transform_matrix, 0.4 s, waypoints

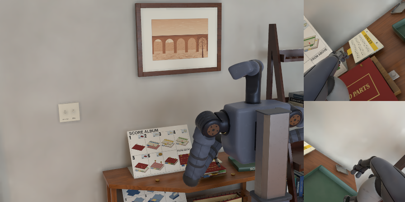R 454 -280 132, 53 -2 -85, 85 -4 53, 51, tips 15 14 125, 24 80 125, 6 79 126, -10 40 66, -22 39 59. L 443 15 82, 7 -4 -100, -100 -4 -6, 96, tips 15 37 106, 21 -129 107, 4 -130 108, -13 -130 105, -30 -123 85. Base. Camera -1315 901 886, 94 -27 -20, -28 -96 -3
right matrix: 0.044 0.847 0.529 0.454 0.999 -0.037 -0.024 -0.280 -0.001 0.530 -0.848 0.132; gripper: 0.051; thumb: 0.015 0.014 0.125; index: 0.024 0.080 0.125; middle: 0.006 0.079 0.126; ring: -0.010 0.040 0.066; little: -0.022 0.039 0.059
left matrix: 0.036 -0.997 0.065 0.443 -0.998 -0.039 -0.044 0.015 0.046 -0.063 -0.997 0.082; gripper: 0.096; thumb: 0.015 0.037 0.106; index: 0.021 -0.129 0.107; middle: 0.004 -0.130 0.108; ring: -0.013 -0.130 0.105; little: -0.030 -0.123 0.085
base: 0.000 0.000 0.000

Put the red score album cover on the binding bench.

right gripper: 0.096; thumb: 0.014 -0.036 0.108; index: 0.021 0.128 0.109; middle: 0.004 0.125 0.112; ring: -0.016 0.121 0.110; little: -0.029 0.100 0.102
left thumb: 0.014 0.036 0.107; index: 0.021 -0.130 0.107; ring: -0.013 -0.131 0.104; little: -0.030 -0.125 0.083
